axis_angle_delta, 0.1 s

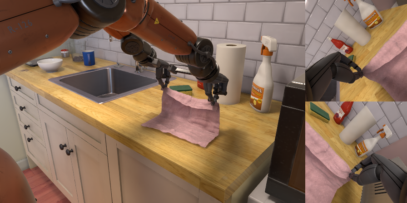R 715 40 110, 14 3 -99, 98 16 14, 0, tips 13 33 103, 14 46 104, 6 38 53, -8 36 47. L 679 240 116, 13 2 -99, -98 -18 -13, 0, tips 13 -34 103, 14 -46 104, 5 -38 53, -9 -36 47. Camera 179 -418 385, 52 77 -37, 82 -57 -2

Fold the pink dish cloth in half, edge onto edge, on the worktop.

right position: -0.1 -0.1 -0.1; rotation: -0.07 0.46 0.89 0.6; gripper: 0.1; thumb: 0.0 0.5 -0.2; index: 0.1 -0.5 -0.2; middle: 0.0 0.0 0.0; ring: 0.0 -0.1 0.0
left position: -0.3 -0.1 -0.1; rotation: -0.10 0.72 0.69 0.4; thumb: 0.0 -0.5 -0.2; index: 0.0 0.5 -0.2; middle: 0.0 0.0 0.0; ring: 0.0 0.0 0.0
